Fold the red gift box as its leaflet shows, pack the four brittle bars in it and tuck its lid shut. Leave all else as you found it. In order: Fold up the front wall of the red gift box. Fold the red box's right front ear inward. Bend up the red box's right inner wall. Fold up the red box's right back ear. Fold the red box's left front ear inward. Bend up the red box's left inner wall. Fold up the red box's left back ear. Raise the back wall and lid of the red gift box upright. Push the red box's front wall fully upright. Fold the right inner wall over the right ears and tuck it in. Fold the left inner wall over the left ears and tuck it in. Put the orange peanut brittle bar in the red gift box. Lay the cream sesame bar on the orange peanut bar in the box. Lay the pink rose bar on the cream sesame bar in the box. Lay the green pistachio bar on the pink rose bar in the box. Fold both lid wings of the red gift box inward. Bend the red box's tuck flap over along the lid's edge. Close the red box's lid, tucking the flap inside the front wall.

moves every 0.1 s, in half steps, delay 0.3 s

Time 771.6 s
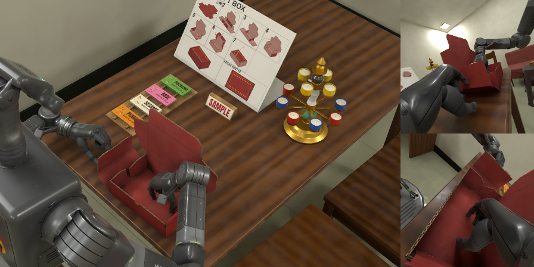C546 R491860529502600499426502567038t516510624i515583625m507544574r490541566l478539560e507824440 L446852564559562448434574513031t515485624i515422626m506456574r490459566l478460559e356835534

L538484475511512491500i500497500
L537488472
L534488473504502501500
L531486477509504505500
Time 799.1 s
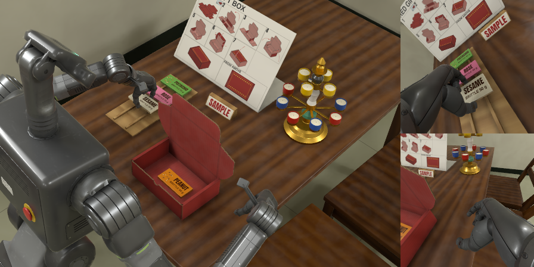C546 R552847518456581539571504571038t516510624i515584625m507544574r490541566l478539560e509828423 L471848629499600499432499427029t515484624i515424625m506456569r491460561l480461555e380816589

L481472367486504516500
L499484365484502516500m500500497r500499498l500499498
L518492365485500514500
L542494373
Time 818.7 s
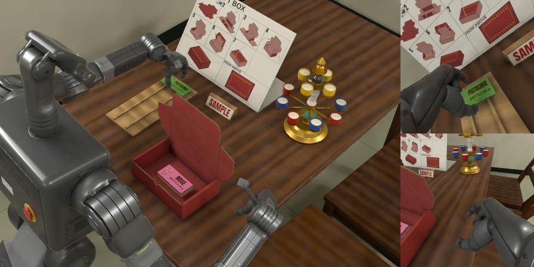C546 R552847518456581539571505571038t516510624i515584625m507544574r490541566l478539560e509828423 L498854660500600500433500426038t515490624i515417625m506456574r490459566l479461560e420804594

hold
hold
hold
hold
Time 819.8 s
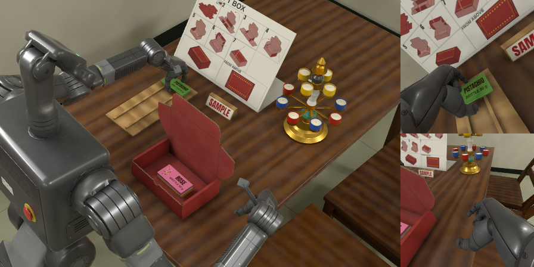C546 R552847518456581539571505571038t516510624i515584625m507544574r490541566l478539560e509828423 L498859660500600500433500426038t515490624i515417625m506456574r490459566l479461560e420806593

Lt500495500i500505500
Lt500496500i500505500
Lt500496500i500505500
Lt501500500i500501500
Lt501495499i501505499m500500499r500500499l500500499
Lt501491499i501509499m500500497r500500497l500500498
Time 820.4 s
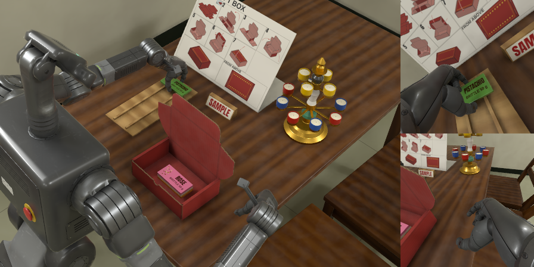C546 R552847518456581539571505571038t516510624i515584625m507544574r490541566l478539560e509828423 L498859660500600500433500426031t515485624i515422625m506456574r490459566l479461560e420806593

L497492497t500489499i501511499l501500497
L494462494m500500497r500500497
L485428487t500487498i501512498m500500497r500500497l501499497
L465420461498502499500m500500497
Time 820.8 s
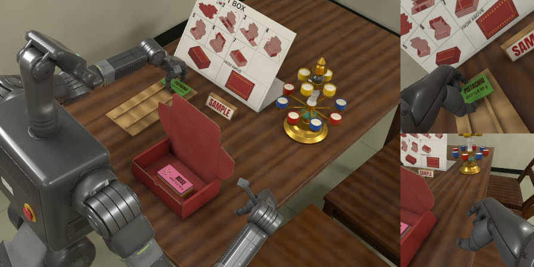C546 R552847518456581539571505571038t516510624i515584625m507544574r490541566l478539560e509828423 L498859660500600500433500426030t515485624i515424625m506456572r490459564l479461558e420806593

L440438432495504503500m500500497r500500497l500500498e411522508
L421458408494504504500m500500497r500500497l500500498e390528501
L412468397494506504500
L406476389494506506500m500500497r499499497l500499498
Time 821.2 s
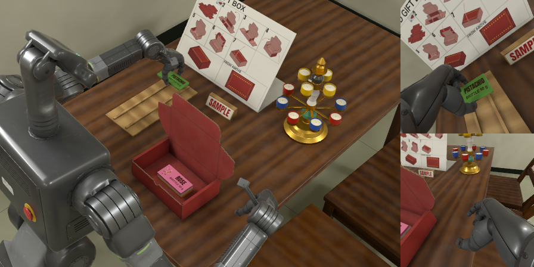C546 R552847518456581539571505571038t516510624i515584625m507544574r490541566l478539560e509828423 L492846653499600500432499427029t515484624i515424625m506456568r491460561l479460555e408808595

L406476384492506506500
L413476382491506508500
L423478377491506509500m500499498r500499499l500499499
L447482367488504511500
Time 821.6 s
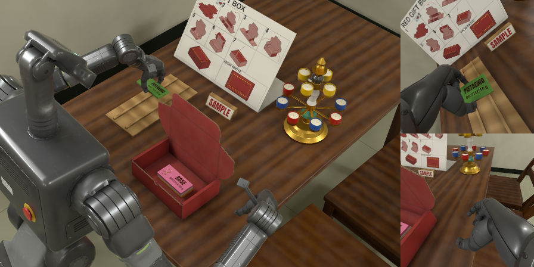C546 R552847518456581539571505571038t516510624i515584625m507544574r490541566l478539560e509828423 L476841635497600497430496429029t515484624i515424625m506456565r490459558l479460552e392812594

L473486358487502513500
L502490355485502514500r500499499l500499499
L523492356487500515500
L551494365491500508500
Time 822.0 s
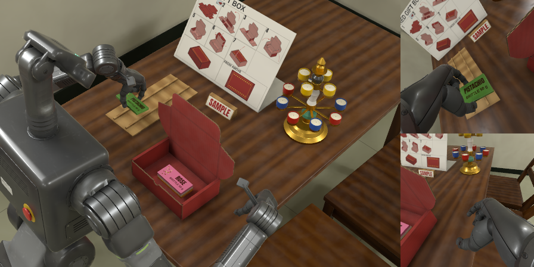C546 R552847518456581539571504571038t516510624i515584625m507544574r490541566l478539560e509828423 L462837606490599491428487432029t515484624i515424625m506455563r490458556l478459551e376814590

L574496373500500500500
L591498385504500495500
L599500394507500492500
L599510400508502488500
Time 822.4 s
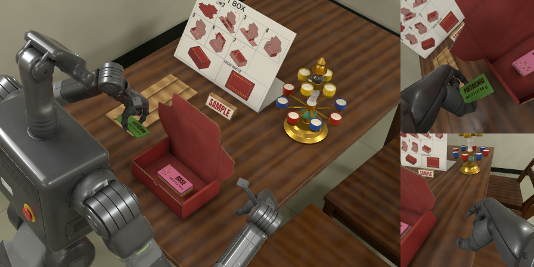C546 R552847518456581539571504571038t516510624i515584625m507544574r490541566l478539560e509828423 L468836583485598486429479433029t515484624i515424625m506455562r490457556l478458550e387819587

L592524408511502487500
L582542418514500484500e556516451
L572550429516500482500e538516456
L542536457511500487500e518512472
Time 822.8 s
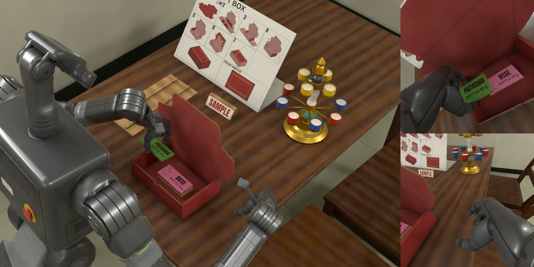C546 R552847518456581539571504571038t516510624i515584625m507544574r490541566l478539560e509828423 L488837562490599491428487432029t515484624i515424625m506455562r490457556l478458550e410825578

L516516482504500493500
hold
L497500503
hold
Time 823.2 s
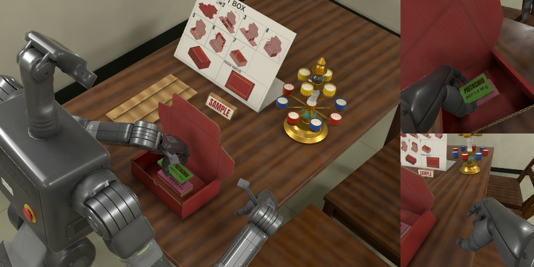C546 R552847518456581539571505571038t516510624i515584625m507544574r490541566l478539560e509828423 L500845550499600500427500431029t515484624i515424625m506455562r490457556l478458550e419828569

hold
hold
L499500504
hold
hold
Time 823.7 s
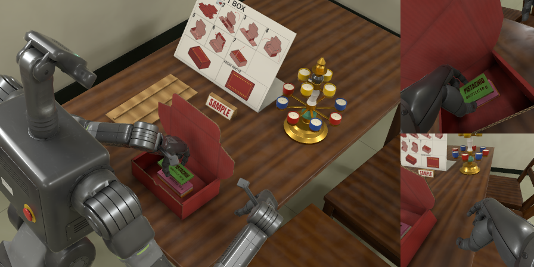C546 R552847518456581539571504571038t516510624i515584625m507544574r490541566l478539560e509828423 L500845550500600500427500431029t515484624i515424625m506455562r490457556l478458550e419828569

hold
L497522501
L497544501
L497550501
L500534500
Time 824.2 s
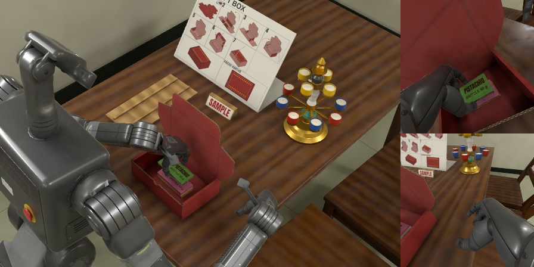C546 R552847518456581539571504571038t516510624i515584625m507544574r490541566l478539560e509828423 L500846551500600500427500431029t515484624i515424625m506455562r490457556l478458550e418828570

L498518499
hold
hold
hold
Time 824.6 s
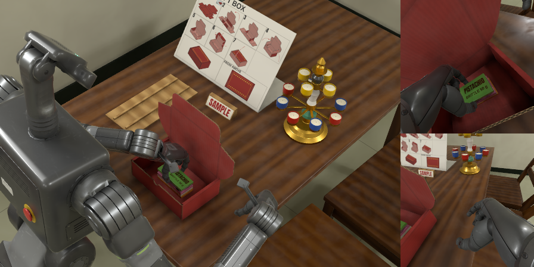C546 R552847518456581539571504571038t516510624i515584625m507544574r490541566l478539560e509828423 L500854551500600500427500431029t515484624i515424625m506455562r490457556l478458550e415830568

R499480496512524502500t500504500i500494500 Lt501494499i501506499
R499462491523546506500 L499490502t501500500i500501500
R496452486531562508500t500504500i500495500 L495446503t500501500i500499500
R496450488531562508500t500503500i500496500 L487400508499502497500t500501500i500498500e527478521
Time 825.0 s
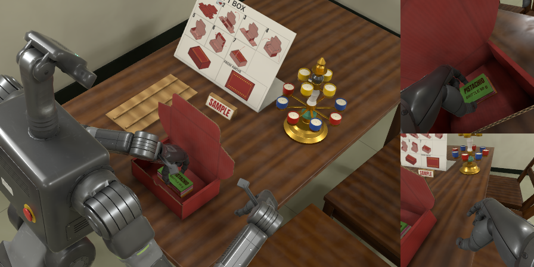C546 R552847518456580540571504570038t516510624i515584625m507544574r490541566l478539560e509828423 L500855551500600500427500431030t515484624i515424625m506455562r490457556l478458550e414830568

R496452488532562506500t500504500e391544531 L460386533491506491500t499502500i500498500e487476544
R496456492532560506500t500502500 L431406561482512485500t500503500i500497500
R495462496531562508500t500506500i500493500m500500498r500500498l501501498e387536561 L408426585473516480500t500504500i500495500m500501504r500500503l500502503
R498466506529560508500t500500501i500499500m499500500r499500500l501500500e406524561 L401438594470518477500t500503500m500501506r500501503l500501503
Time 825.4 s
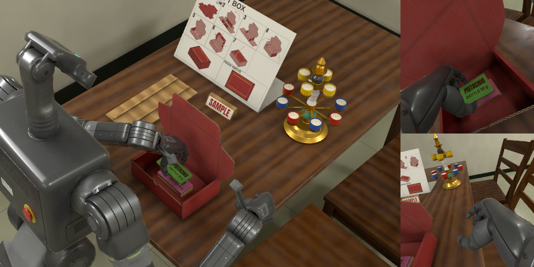C546 R553836516478565573595497531029t515516624i515576625m507544574r490541566l478539560e489837423 L497840553502600498426501433033t515486624i515422625m506455562r490457556l478458550e416827572

R506468527522558505500t500505500i500495500m500500499r500500499l500500499e433516581 L409452596469508473500m500500506r500502507l501502506
R515472551514552503500t500499500i500504500m500500501r500500501l500500501e456512606 L422462596469496467500m500500506r500501504l501501503
R522480575506546500500i500503500e479506621 L444478587473472461500m500500506r500501503
R525492582502540501500e491498615 L462492576477452456500r500500502l500500502
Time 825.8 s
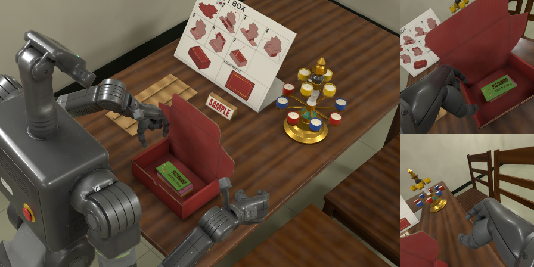C546 R554829518509549587600499490024t515519625i515573625m506544574r490540566l479539559e470842435 L480827570517596478420500440038t515490624i515417625m506456568r490459560l478460554e387822584

R517496556500524500500e498496575 L476504566478440457500e423538407
R510498522498510499500e500496532 L482508566478436457500r500500502
Re499500504 L485510565480436460500r500500502l500500502
L486512563480436460500
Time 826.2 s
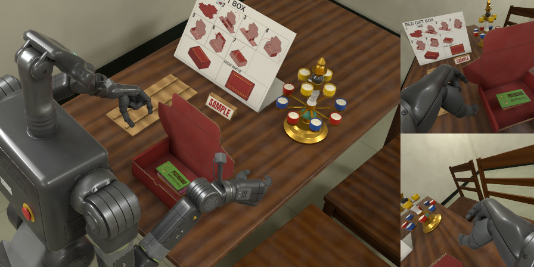C546 R558826531530547583594501466026t515518624i515575625m506544574r490541566l479539560e467843453 L472824583545585471435508424039t515490624i515417625m506456574r490459563l478460557e366820579

R502500501500500500500 L489514558478436459500r500500502
L496514551480436460500
R502500501 L520510547485442468500e600556388
L547508547490446478500e619542434
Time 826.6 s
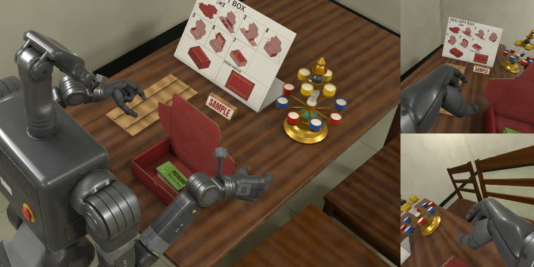C546 R559826531532547582593500464026t515518624i515576625m506544574r490541566l479539560e467842457 L470825597575564486475508403039t515490624i515417625m506456574r490459565l478461559e360830558

L582504540495452490500e630526482
L594500529499458497500e626514506
L570496513500474500500e587506510
L530496504500488500500e536502506
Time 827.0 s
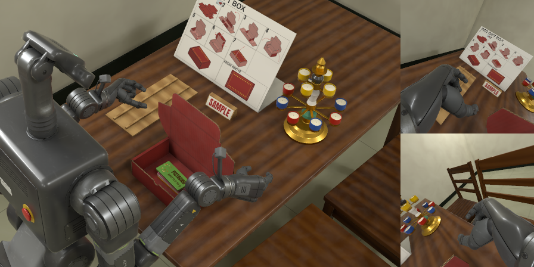C546 R558826532532547582593500464026t515518624i515576625m506544574r490541566l479539560e467842457 L474826607587547513514500401039t515490624i515417625m506456574r490459566l478460559e376841537

hold
hold
hold
hold
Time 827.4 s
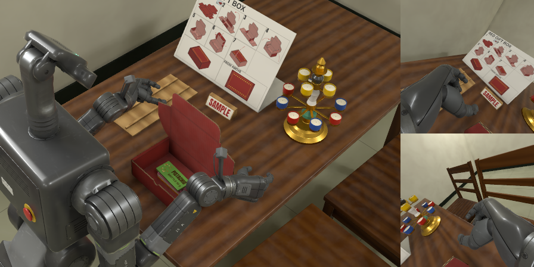C546 R559826532532547582593500464026t515518624i515576625m506544574r490541566l479539560e467842457 L485826611584547526530500405039t515490624i515417625m506456574r490459566l478460559e393843538

hold
R503500499 L504500499
hold
R503500499
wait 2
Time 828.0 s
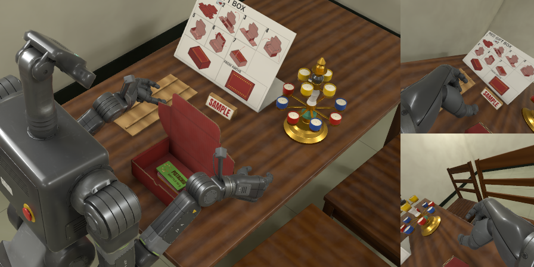C546 R559826532532547582593500464026t515518624i515576625m506544574r490541566l479539560e467842457 L485826611584547526530500405039t515490624i515417625m506456574r490459566l478460559e393842538

hold
R484498510e499500491 L507498485t500495500i500505500e495500503
R472500516e496502486 L510498470e489500507
R465500510e494502481 L506500464t500495500i500505500e484500505
R468500500e493502477 L498500468t500496500i500504500e478500503
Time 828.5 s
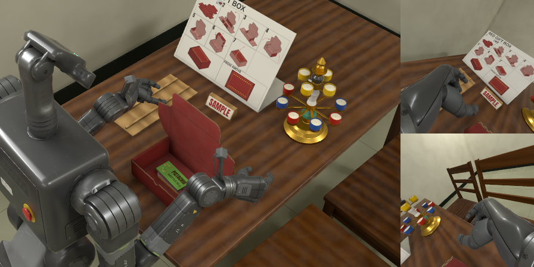C546 R559826531532547582593500464026t515518624i515576625m506544574r490541566l479539560e467842457 L486826610584547526530500405039t515490624i515417625m506456574r490459566l478460559e394842538

R470498490e497502465 L491500470t500501500i500501500e470498507
R468500489e503502459 L487500468t500497500i501506500m500500499r500500499l501500499e464496513
R464500488t501495500e502502454 L485500461t500503500i500501500m500500501l501500500e461496515
R459500491t501492501e499500458 L487500458e465494511
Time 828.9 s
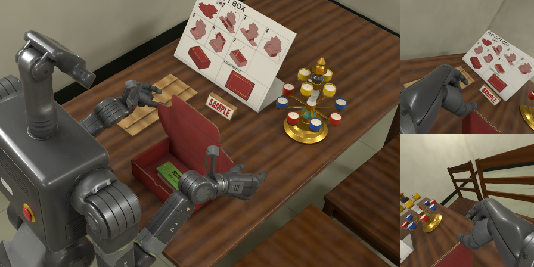C546 R553826533532547582593500464025t515520624i515576625m506544574r490541566l479539560e466843453 L486826605584547526530500405028t515482624i515422625m506456574r490459566l478460559e391842539

R455498496t501490501e497498463 L492500455t501509501e472494508
R455498502t501489501e499498470 L497500457t501510501e487498496
R460500508t502491500e504498476 L503500459t501508501
R463500511e511498478 L509500461t502506500
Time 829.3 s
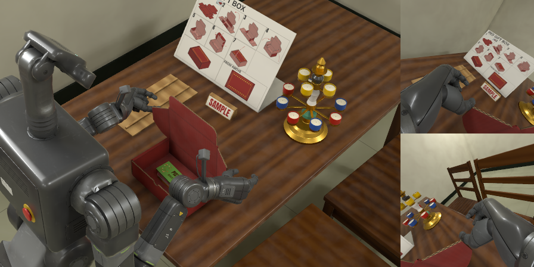C546 R547826530531547582593500464020t514524624i515576625m506544574r490541566l479539560e467843444 L483826598584547526529500404021t514476624i515425625m506456574r490460566l479460559e383841542

R466500512500496500500t502496500e527498477 L514500465500506500500
R473500516500486500500e544496468 L516500472500514500500
R485500520500468500500t501499500e571488450 L518500483502532501500r500500501e471492530
R494498523500450500500e601474430 L521500494500550500500t501502500e451476572
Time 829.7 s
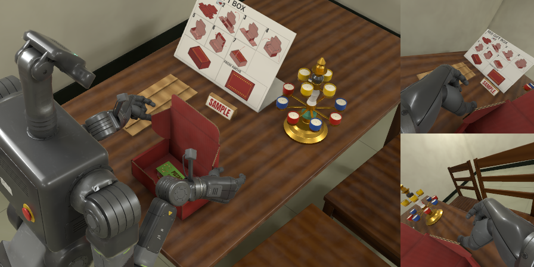C546 R539826530532547582593500464030t515515624i515576625m506544574r490541566l479539560e468842438 L482826590584547526530500404029t515484625i515424625m506456575r490460566l479460559e381841540

R503500522497434501500t501499501 L523500501499566502500e434454622
R507498523496426501500 L523498506501574504500t500503501e433426657
R508498526492422499500 L526498504501576509500e446398674
R506496527486424497500t501494501 L527498502503576516500e472376674
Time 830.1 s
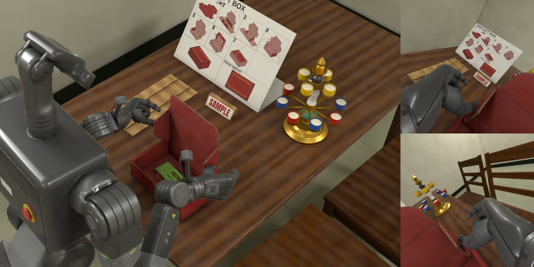C546 R534826534511547588599499488027t515518624i515576625m506544574r490541566l479539560e488837425 L486826585588547504505500400027t515482624i515424625m506456575r490460566l479460559e373837552

R502494526473426491500 L528496499511574525500t501506501e506368660
R498494525467432485500 L524494497517568531500e531380628
R497494514477456488500 L515494499513544523500t502505500
Rt502497500 Lt502503500
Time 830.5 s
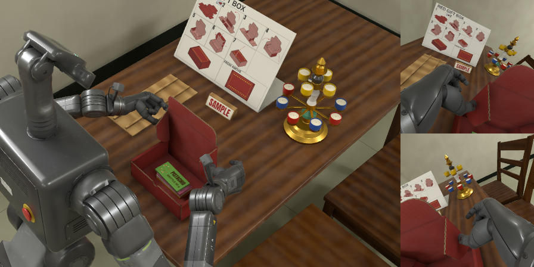C546 R534826538472552581594499533025t515519625i515576625m506544574r490541566l479539560e513822415 L490826584579552467461501408026t515481624i515424625m506456575r490460566l479460559e366822577

hold
Rt503499499 Lt503500500
R497498501t503500499 Lt503499500
Rt503501499
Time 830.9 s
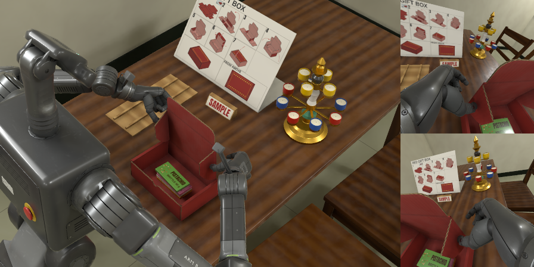C546 R533826541454566559579500562030t514515625i515576625m506544574r490541566l479539560e531805418 L493826584556566450433500426031t514486625i515424625m506456575r490460566l479460559e371805595

Rt503502500 Lt503499500
R497498501 Lt503499500
Rt503503501 Lt503498500
R491500508500490500500 L508500490500510500500
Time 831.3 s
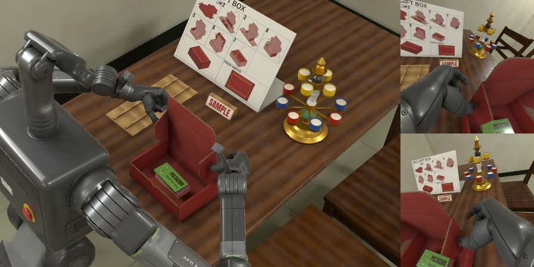C546 R533826540454566559579499562030t514515624i515576625m506544574r490541566l479539560e531805418 L493826584556566450433500426029t514484624i515424625m506456575r490460566l479460559e371805595

R485500514500478500500 L515502482498524499500
R482500517500478500500t503502500 L518500478498522499500
R482500517 L515500480
R479500512499504502500t503501500 L511500478500496500500
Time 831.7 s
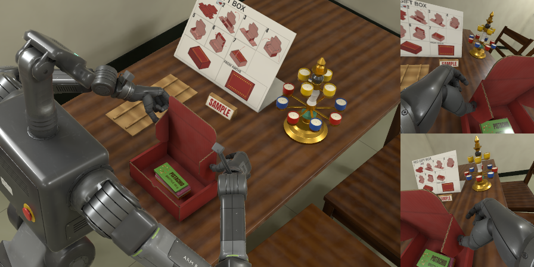C546 R532826541453566558577500563027t515517624i515576625m506544574r490541566l479539560e532805419 L493826583555566449432500427027t515482624i515424625m506456575r490460566l479460559e371805595

R480500510501514503500 L509498480500488500500
R485498506502514501500 L504496487501486498500t503500500
R492498504t503499500
R499496504500504500500t502499500 Lt503500500
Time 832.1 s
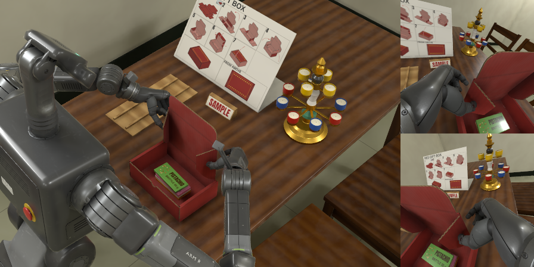C546 R529826543447566553571500570026t515519624i515576625m506544574r490541566l479539560e533804422 L495826579550566443425499434027t515482624i515424625m506456575r490460566l479460559e375804596

hold
R497498501
hold
R496498501502506501500t501500500i500496500 L501500496498494499500t501500500i500505500
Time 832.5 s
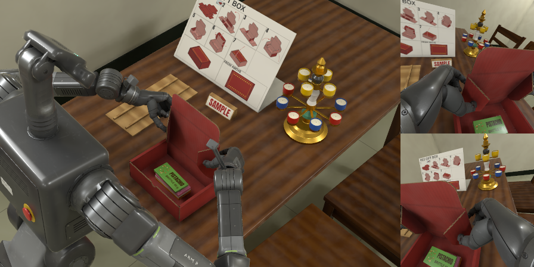C546 R528826544450566557575500566026t515518624i515576625m506544574r490541566l479539560e532807422 L496826578553566447429500430027t515482624i515424625m506456575r490460566l479460559e375807594

R493498502505518504500t500499500 L501500492495482496500t500501500
R487498500510530508500i500496500 L500498487492470491500i500505500
R485500499516536509500i500496500 L500498487490464486500i500505500
R487500500518538510500i500496500 L499500489489464482500i500505500
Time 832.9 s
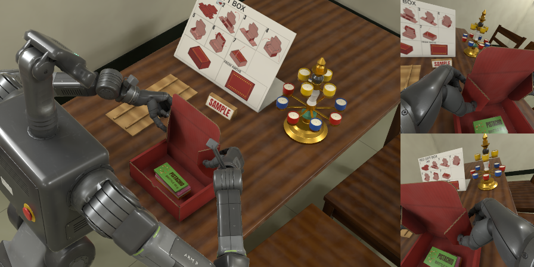C546 R528826544451566557576500565026t515518624i515575625m506544574r490541566l479539560e531807422 L496826578554565447430500429027t515482624i515425625m506456575r490460566l479460559e375808594

R491502501520536511500i500496500 L501502492489464482500i500505500e495564431
R495502503518532508500i500496500 L502502494490468484500i500505500e499558432
R499502502513526504500i500496500 L503500499494474487500t501497500i500504499
R503500503508518503500i500496500 L504500501496482492500t502492499i501507498m500500498r500500498l500500499
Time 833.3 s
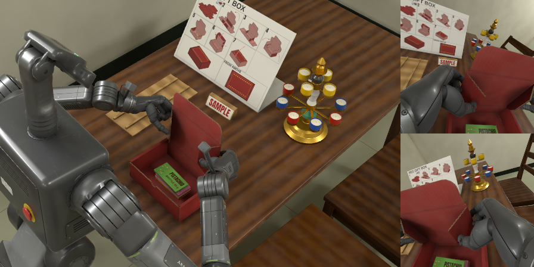C546 R526826545461558572588500548025t514517624i515570625m506544574r490541566l479539560e522818422 L497826576569558456446500416024t514483624i515432626m506456575r490460566l479460559e374818584

R505498504i500496500 L503500503497490495500t502489499i501508498m500500497r500500497l500500498
R505498504t502510499i501491498m500500499r500500499l500500499 L504498506t502489499i501509498m500500497
R505498504t503524495i503480492m500500497r500500497l500500497 Lt501491499i501509498m500500497r500500497l500500498
Rt504536489i505470485l501500497 Lt501491498i502510497m500500497r500500497l500500498
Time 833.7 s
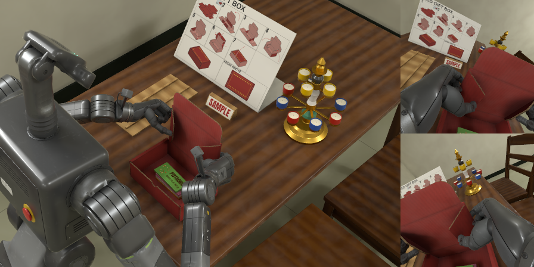C546 R526826545472549583595500532023t514517624i516566625m506544574r490541566l479539560e510827423 L497826576580549466461500408021t514482624i515435625m506456574r490460566l479460559e374827573

Rt502524493i504478490m500500497r500500497 L502498501t501490498i502510497m500500497l500500498
Rt500508498i501491497m500500497r500500497l501501497 Lt500490498i501509497m500500497r500500497l500499498
Rt500502500i500496500m500500497 Lt501490498i501509497m500500497l501499498
Rt501505500i501494499m500500497r500500497l500500498 L500500500t501490498i501509498m500500497r500500497l501499498
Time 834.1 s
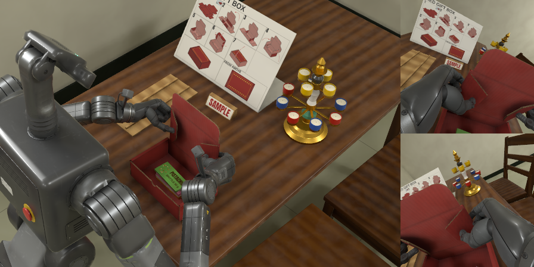C546 R526826546473549583595500531000t516534621i518551621m507544572r490540563l479539557e510828424 L498826577581548467462500407009t515473623i517443624m507456570r490460562l479460556e375828573

Rt501507499i501492498m500500497r500500497l500500498 Li501509498m500500497r500499497l500499498
R500500500t501510498i501491497m500500497l500500498 Lt501492498i501509497m500500497l500500498
Ri501490497m500500497r500501497l500501498 Lt501490498i502511497m500499498l500499498
Rt502510497i502490496m500500497 L498498499r499499499
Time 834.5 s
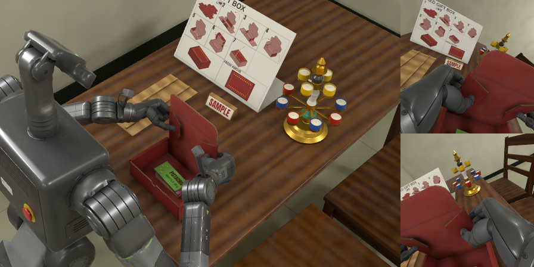C546 R526826546473549583595500531001t515532622i517552622m507544568r490540561l479540554e510828424 L498826577581548467463500407001t515467622i517447623m507456566r491460559l479459554e375828573

Rt502511497i502489496l500501499 Lt502489497i502511496m500499499l500499499
R497498501i502489496m500501498r499501499l500501499 Li502512495r499499499
Lr500499499
Rt502513496i502487495r499501499 Lt502486496i502514495
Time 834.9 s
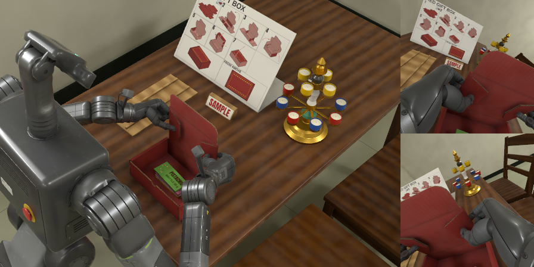C546 R526826546473549583595500531000t515533623i517551624m507544565r491541557l479541552e509828424 L498826577581548467463500407000t515467623i517448624m507455563r490459557l479458551e375828573

L501498498
R495500496t501505499i501494498 L496500494500502500500t501494499i501506498
R491500491500498500500t500499500i500501500 L491500491500504500500t500501500i501500500
R494500487496492499500t500499500i500502500 L488500492503510505500i500499500
R497498489492484497500t501498500i500502500 L490498499504514508500t501502499i500498499
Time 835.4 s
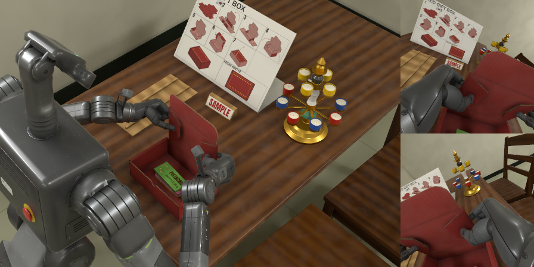C546 R526826546473549583595500531000t514533623i517551624m507545563r490542556l478542551e509828424 L498826577581548467463500407000t514466623i517448625m507455563r490457556l478458551e375828573

R506496487489478496500t501498500i500501500 L489496507506520513500t501502500i500499499
R512498483485476493500t501496500i500503499m500500501r500499501l500500501 L483498513506524513500t501504500i500496499m500500501r500501501l500500501
R519496475487478494500t501490500i499515499m500498504r500500502 L476498522508522513500t502510501i499485500m500499503r500501502l500501501
R527498469489482494500t502484500i499523499m500499507r500499506l501498505 L469498530505518510500t501512500i498483499m500501506r500502506l501502505
